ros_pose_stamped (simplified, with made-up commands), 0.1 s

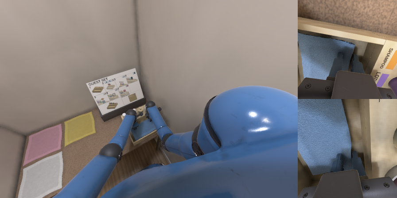R 501 -279 31, 0 0 -100, 100 0 0, 24. L 501 -116 31, 0 0 -100, 100 0 0, 24. Base. Camera 97 -37 911, 55 -31 -78, -49 -87 0
right_pose: {position: {x: 0.5009, y: -0.2791, z: 0.0311}, orientation: {x: 0.708, y: 0.706, z: -0.002, w: 0.001}}
right_gripper: {position: 0.0244}
left_pose: {position: {x: 0.5011, y: -0.1158, z: 0.0306}, orientation: {x: -0.706, y: -0.708, z: -0.002, w: 0.000}}
left_gripper: {position: 0.0237}
base: {forward: 0.0000, left: 0.0000, turn_left: 0.000}

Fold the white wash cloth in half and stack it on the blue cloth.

right_pose: {position: {x: 0.5011, y: -0.2792, z: 0.0398}, orientation: {x: 0.708, y: 0.706, z: -0.002, w: 0.001}}
left_pose: {position: {x: 0.5013, y: -0.1159, z: 0.0393}, orientation: {x: -0.706, y: -0.708, z: -0.002, w: 0.000}}
